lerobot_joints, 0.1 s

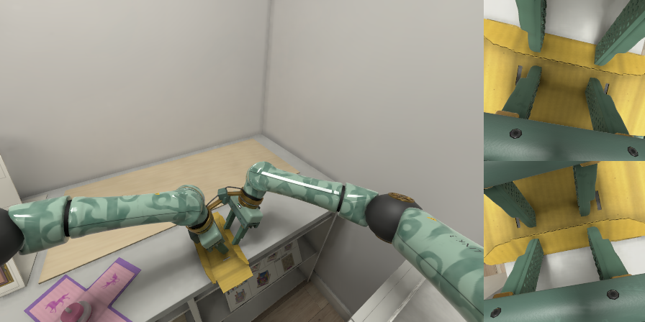R joints 76 25 -78 78 117 -86 -36, 526 -50 27, -14 43 -89, 95 31 0, 50. L joints 92 18 -105 89 99 -62 18, 510 -12 17, 10 -32 -94, -95 -31 0, 50. Torso joints 276. Base. Camera 178 -17 530, 81 -15 -56, -18 -98 0
{"right_j1.pos": 75.9, "right_j2.pos": 24.8, "right_j3.pos": -77.9, "right_j4.pos": 77.8, "right_j5.pos": 117.0, "right_j6.pos": -86.3, "right_j7.pos": -35.9, "right_grip.pos": 46, "left_j1.pos": 91.8, "left_j2.pos": 17.6, "left_j3.pos": -104.9, "left_j4.pos": 88.9, "left_j5.pos": 98.5, "left_j6.pos": -62.0, "left_j7.pos": 18.1, "left_grip.pos": 45, "t1.pos": 275.7, "forward.pos": 0.0, "left.pos": 0.0, "turn_left.pos": 0.0}

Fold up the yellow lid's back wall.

{"right_j1.pos": 77.9, "right_j2.pos": 25.5, "right_j3.pos": -79.0, "right_j4.pos": 78.7, "right_j5.pos": 117.7, "right_j6.pos": -87.4, "right_j7.pos": -34.5, "right_grip.pos": 46, "left_j1.pos": 91.2, "left_j2.pos": 17.4, "left_j3.pos": -105.1, "left_j4.pos": 88.1, "left_j5.pos": 98.6, "left_j6.pos": -61.8, "left_j7.pos": 17.6, "left_grip.pos": 46, "t1.pos": 275.4, "forward.pos": -0.1, "left.pos": 0.1, "turn_left.pos": 0.0}
